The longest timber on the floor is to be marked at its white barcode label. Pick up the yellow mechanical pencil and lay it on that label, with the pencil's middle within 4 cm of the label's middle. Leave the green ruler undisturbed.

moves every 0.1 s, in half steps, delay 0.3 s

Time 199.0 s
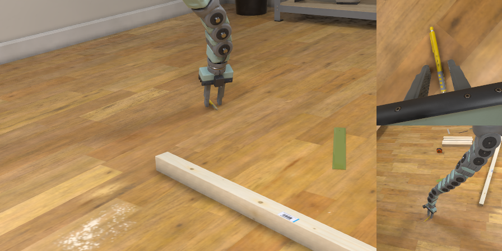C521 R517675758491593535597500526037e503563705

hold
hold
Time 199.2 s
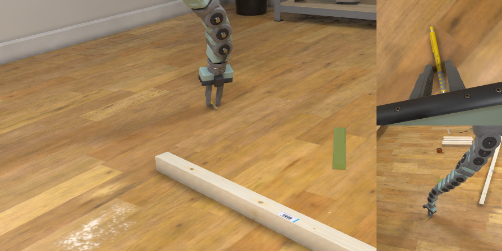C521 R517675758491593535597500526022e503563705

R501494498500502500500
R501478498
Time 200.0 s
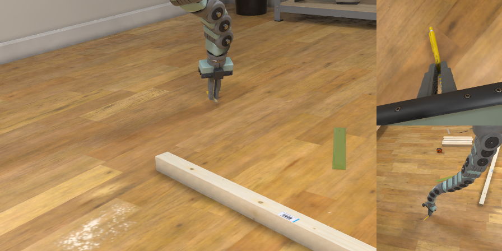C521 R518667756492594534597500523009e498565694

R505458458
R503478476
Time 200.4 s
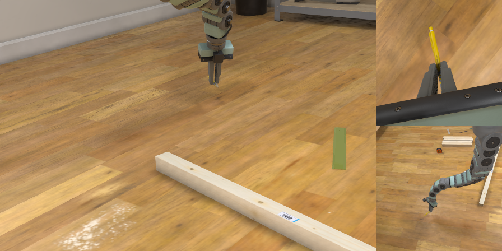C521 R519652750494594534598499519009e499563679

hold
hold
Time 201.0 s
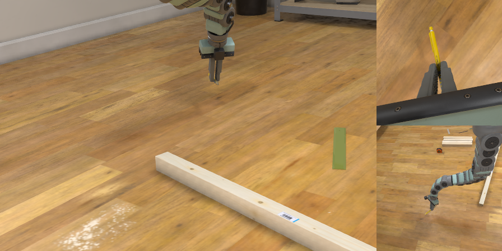C521 R519649747493593535598501519009e499562675

B473503489
B467504487
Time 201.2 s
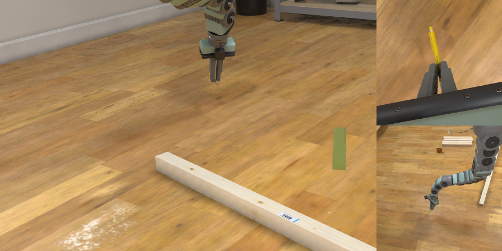C521 R520649745493593535598500518009e499562674

B462505485
B457505482
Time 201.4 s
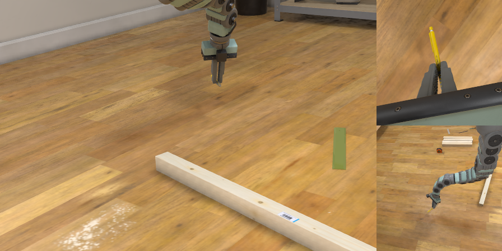C521 R522649739494594535599500517009e500562669

B452506480
B447507478
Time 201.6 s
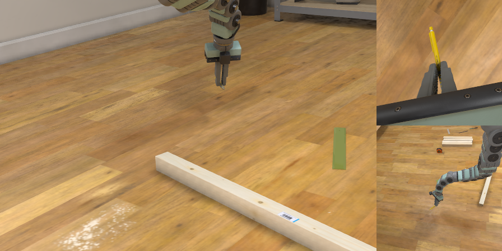C521 R524649730494593535599501515009e501562661

B443507477
R499502497501502498500 B439508475
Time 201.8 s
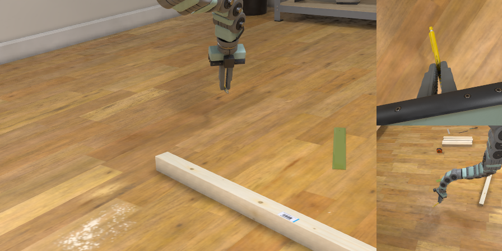C521 R527649718495593535599501512009e502562650

B436508474
R498500499500500500500 B434508473
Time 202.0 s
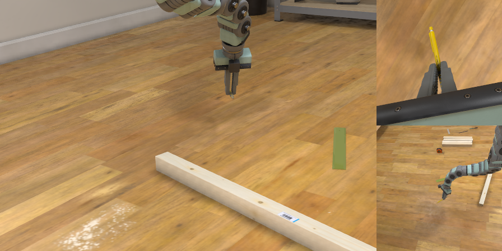C521 R531649703496593535600501508009e503562637

B432509472
B431510471
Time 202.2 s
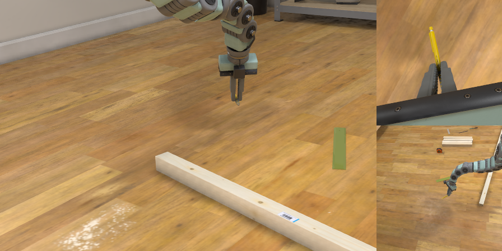C521 R534649687499593536600500504009e504562622

B430510471
B429509471
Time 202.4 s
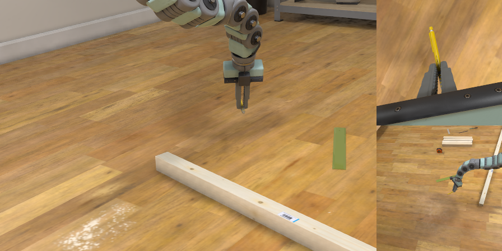C521 R537649668500593536600500500009e504562606

B429509471
B431509472
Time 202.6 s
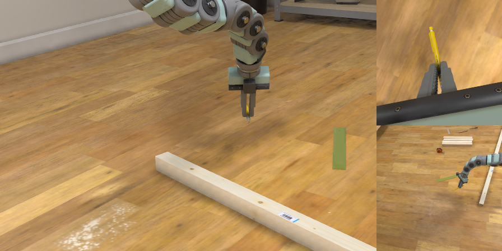C521 R539649649502593536600500495009e503562588

B433509473
B434508473
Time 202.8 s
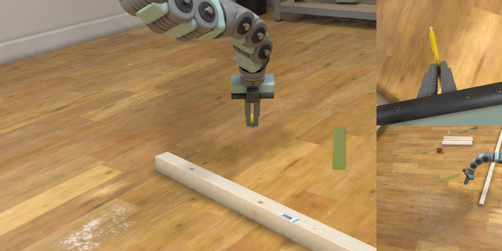C521 R540649630503593536600500491009e501562571

R500500500 B437508474
B440508476
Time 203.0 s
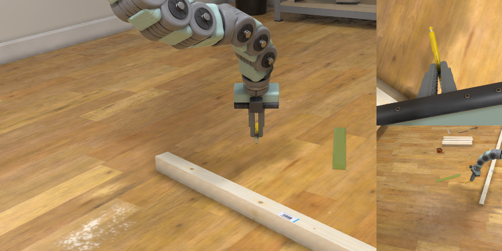C521 R541649611505593535599500486009e499562554

B444507477
B449506479
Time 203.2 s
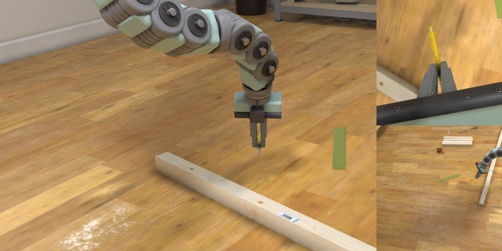C521 R540649593506593535598500482009e496562537

B453506481
B458505483
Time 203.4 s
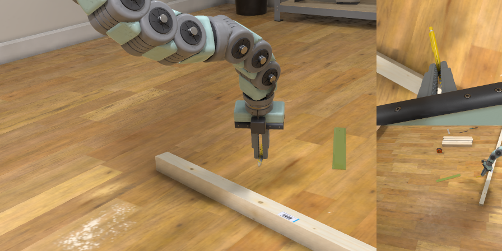C521 R539649577507593535598500479009e493562522

B464504485
B469504487
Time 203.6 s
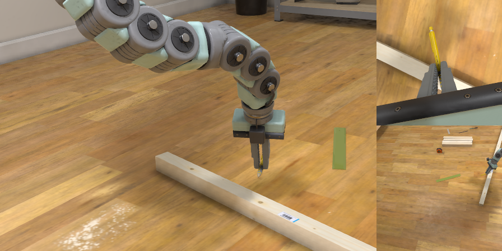C521 R538649564509593535597500476009e490562510

B475503489
B482502492
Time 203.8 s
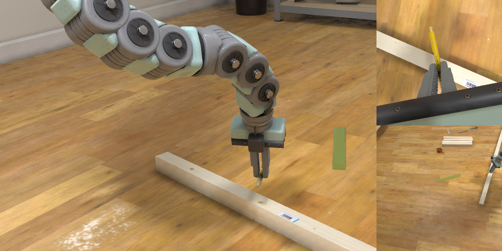C521 R536649553509593534596500473009e487562500

B488501495
B494501498
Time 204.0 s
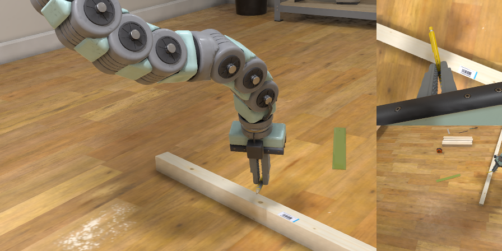C521 R535649545510593534596500471009e485562492

hold
hold
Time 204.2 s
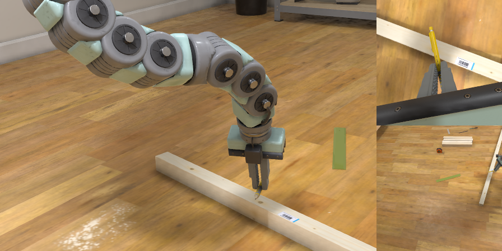C521 R534649540511593534595500470009e483562487

hold
hold
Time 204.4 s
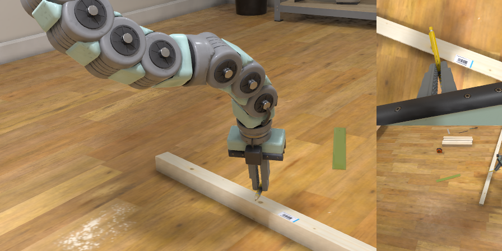C521 R534649539511593534595500470009e482562486

hold
hold
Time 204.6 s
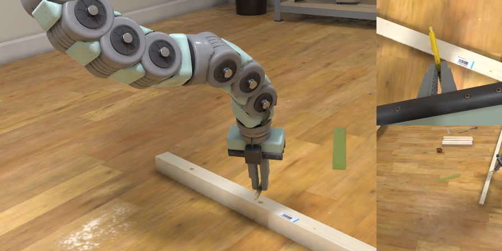C521 R534649540511593534595500470009e482562486

R520504494500504500500
R543510484500508500500
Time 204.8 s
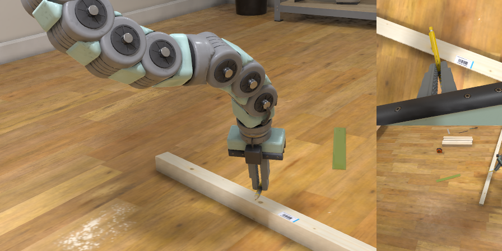C521 R534649540511593534595500470009e482562486

R561526477500510500500
R565540474499512497500
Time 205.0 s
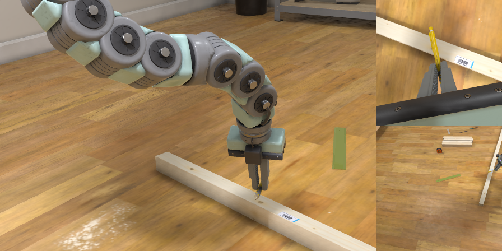C521 R534649540511593534595500470009e482562486

R545550481498512499500
R523548489498508499500
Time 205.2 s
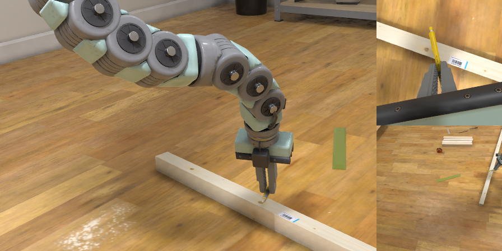C521 R540651538511593534594501467009e485562487

R505540496
R501526498
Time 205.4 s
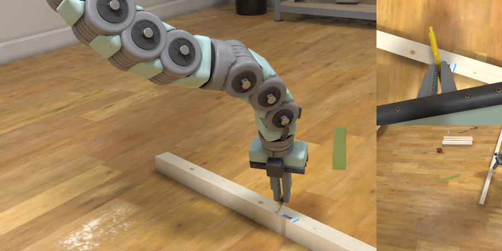C521 R547656535513593534593501463009e491562489

R497518498
R497510498
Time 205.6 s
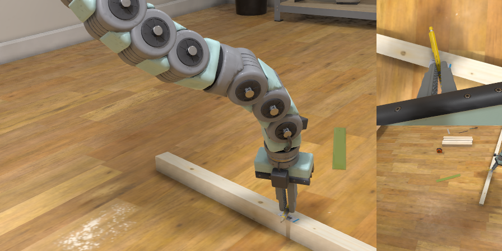C521 R549661535513593534592501461009e494563492

hold
hold
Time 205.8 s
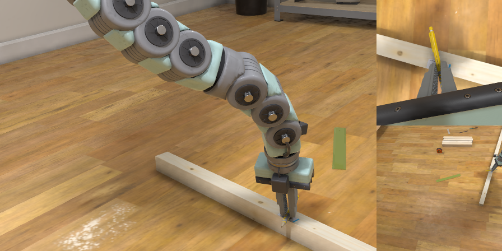C521 R549663534514593534592500461009e495563494

hold
R500502500500502500524
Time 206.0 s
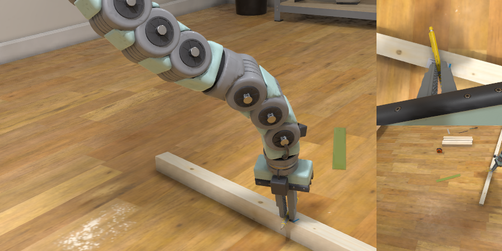C521 R548664534514593533592500461009e495563495

hold
hold
hold
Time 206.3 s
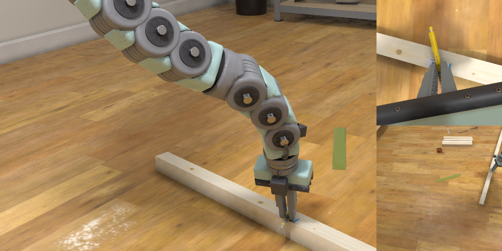C521 R548664534514593533592500460009e495563495

hold
hold
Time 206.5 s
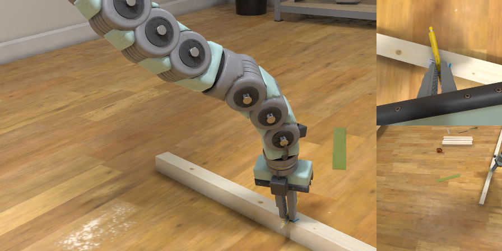C521 R548664534514593533592500460009e495563495

hold
hold
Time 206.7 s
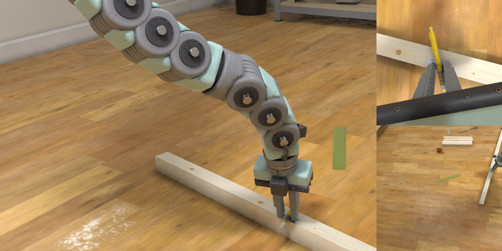C521 R548664534514593533592500460023e495563495

R500490500500500500540
R499476497500500500540
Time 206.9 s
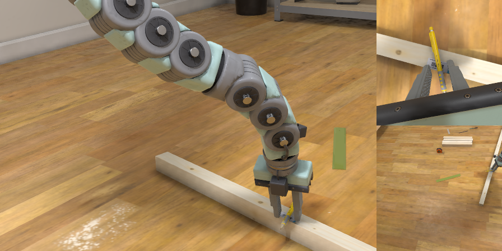C521 R548664534514593533592500460033e495563495

R497452493500500500540
R494428487499498502540
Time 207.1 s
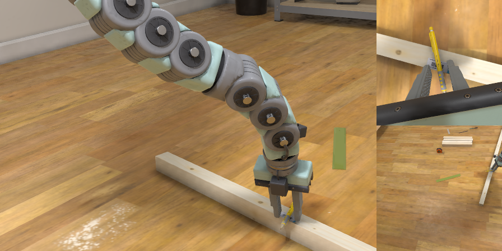C521 R548664534514593533592500460033e495563495

R494412480500498500540
R489410472499500502538
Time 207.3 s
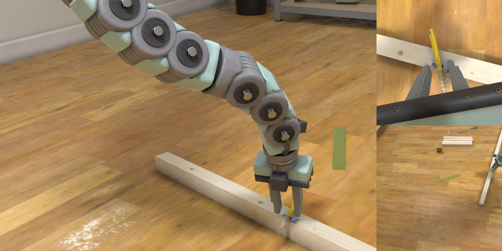C521 R548661534515593533591500460033e494563493

R486420473
R489442477
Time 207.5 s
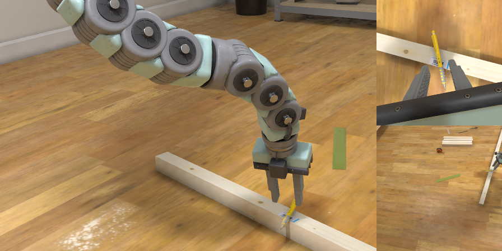C521 R547652532514594532592500460044e491562488

R495464485
R499484494
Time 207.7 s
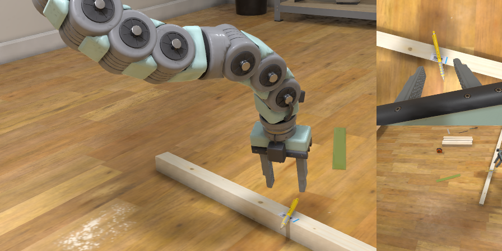C521 R546642529515594531591499460062e488559482

R500494500
hold
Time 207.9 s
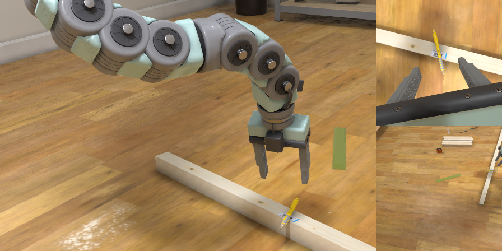C521 R545637526515594531591499460077e487557478

hold
hold
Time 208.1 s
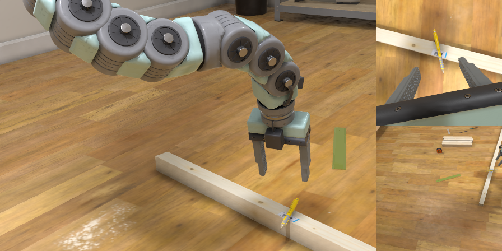C521 R545636526514594532592500460077e487556477

hold
hold
